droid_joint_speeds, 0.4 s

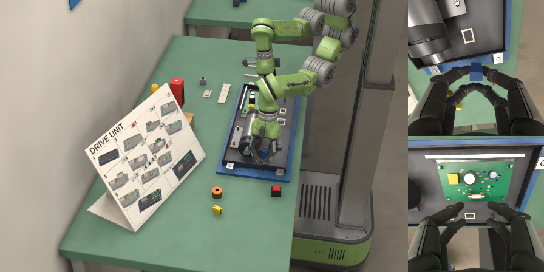R joints -55 -12 68 54 125 150 -95, 286 152 98, -14 0 -99, 1 -100 0, 41, tips 19 -28 147, 18 29 147, -18 29 146, -18 -29 146. L joints 61 -26 68 71 129 131 57, 257 551 87, 2 14 -99, -97 23 1, 13, tips 18 14 145, 18 -14 146, -18 -5 145, -18 4 145. Torso joints 774. Base. Camera 145 1951 1246, 17 -78 -61, -98 -20 -2

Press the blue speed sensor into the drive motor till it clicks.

[0.00, 0.00, 0.00, 0.00, 0.00, 0.00, 0.00, 0.68, 0.000, 0.000, 0.000, 0.000, 0.000, 0.000, 0.000, 0.000, 0.000, 0.000, 0.000, 0.000, -0.11, 0.00, -0.13, 0.19, -0.35, 0.28, 1.16, 1.00, 0.000, 0.000, 0.000, 0.000, 0.000, 0.000, 0.000, 0.000, 0.000, 0.000, 0.000, 0.000, 0.000, 0.000, 0.000, 0.000]
